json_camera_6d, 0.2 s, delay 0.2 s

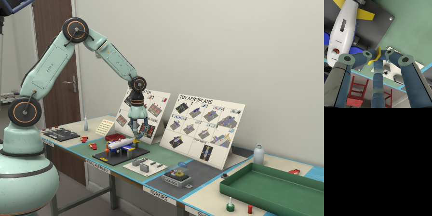R -115 132 1371, 0 98 21, 73 15 -67, 1, tips 0 -11 147, 7 4 146, -6 4 147. Base. Camera 518, -2 -98 -21
{"arm": {"position": [-0.115, 0.132, 1.371], "rotation": [0.688, -0.155, 0.709, 0.726, 0.149, -0.672], "gripper": 0.001, "thumb": [0.000, -0.011, 0.147], "index": [0.007, 0.004, 0.146], "middle": [-0.006, 0.004, 0.147]}, "base": [0.000, 0.000, 0.000]}

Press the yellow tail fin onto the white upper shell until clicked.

{"arm": {"position": [-0.150, 0.103, 1.432], "rotation": [0.686, -0.147, 0.712, 0.726, 0.185, -0.662], "gripper": 0.000, "thumb": [0.000, -0.002, 0.143], "index": [-0.002, -0.002, 0.140], "middle": [0.004, -0.005, 0.140]}, "base": [0.000, 0.000, 0.000]}
